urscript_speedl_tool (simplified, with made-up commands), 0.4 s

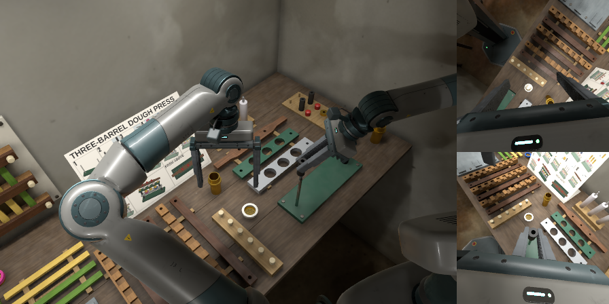R 164 761 620, -61 79 3, 5 0 100, 22. L -44 686 512, -1 98 -20, -100 0 4, 128. Base. Camera 997, -5 75 66, 100 6 0

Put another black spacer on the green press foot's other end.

right: speedl(in_tool([-0.018, -0.001, 0.016, 0.00, 0.00, 0.00]), a=5)
right: rq_move(231)
left: speedl(in_tool([0.000, 0.000, 0.000, 0.00, 0.00, 0.00]), a=5)
left: rq_move(0)
set_base([0.000, 0.000, 0.000])
